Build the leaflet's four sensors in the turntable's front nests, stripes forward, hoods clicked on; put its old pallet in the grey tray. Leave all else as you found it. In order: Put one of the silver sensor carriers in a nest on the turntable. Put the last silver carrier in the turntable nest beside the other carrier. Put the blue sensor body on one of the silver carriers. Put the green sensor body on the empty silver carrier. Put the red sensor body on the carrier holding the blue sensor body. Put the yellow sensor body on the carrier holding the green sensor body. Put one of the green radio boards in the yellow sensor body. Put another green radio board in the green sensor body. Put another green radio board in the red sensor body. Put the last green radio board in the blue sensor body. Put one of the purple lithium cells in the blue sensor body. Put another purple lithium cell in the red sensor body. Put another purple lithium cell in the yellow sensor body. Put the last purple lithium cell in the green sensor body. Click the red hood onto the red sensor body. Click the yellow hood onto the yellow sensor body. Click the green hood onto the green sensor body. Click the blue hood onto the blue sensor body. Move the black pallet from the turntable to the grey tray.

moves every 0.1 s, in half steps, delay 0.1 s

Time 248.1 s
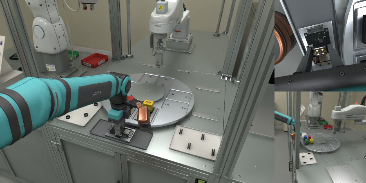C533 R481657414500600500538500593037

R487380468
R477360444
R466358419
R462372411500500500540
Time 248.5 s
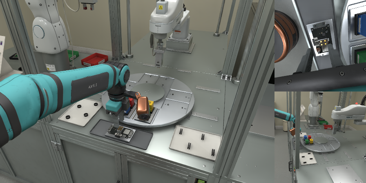C533 R480643411500600500538500593037

R464398415500500500540
R473428435500500500540
R483460460500500500540
R492480480498500500524
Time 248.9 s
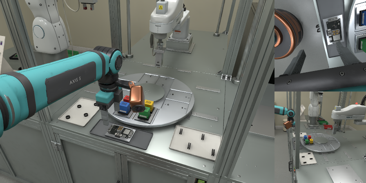C533 R475625399500600501538499593086

hold
hold
hold
hold
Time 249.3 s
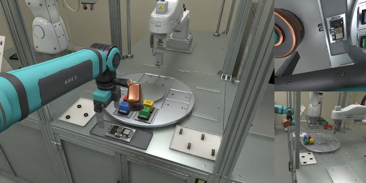C533 R474623396500600500538500593110

hold
hold
hold
hold
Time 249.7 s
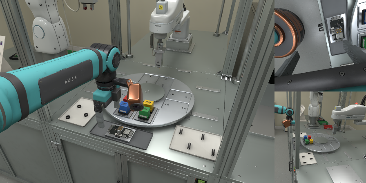C533 R474623396500600500538500593110

hold
hold
hold
hold
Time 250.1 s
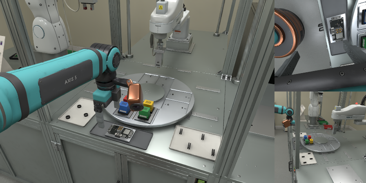C533 R474623396500600500538500593110

done
